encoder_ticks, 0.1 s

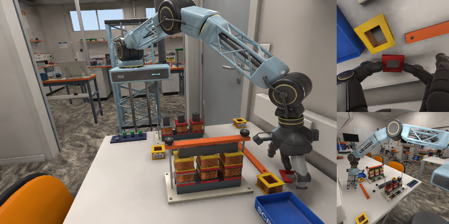R joints -28 73 12 54 -7 46 -125, 813 538 33, 5 17 -98, -94 33 0, 46, tips 0 -36 159, 30 114 166, 0 33 161, -30 116 164. Torso joints 535. Camera 1231 133 430, -94 7 -34, 9 99 -6
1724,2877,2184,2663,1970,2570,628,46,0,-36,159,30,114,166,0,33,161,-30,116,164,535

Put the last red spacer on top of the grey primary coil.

1733,2793,2186,2801,1968,2518,643,31,0,-32,156,30,106,171,0,26,158,-30,108,170,535
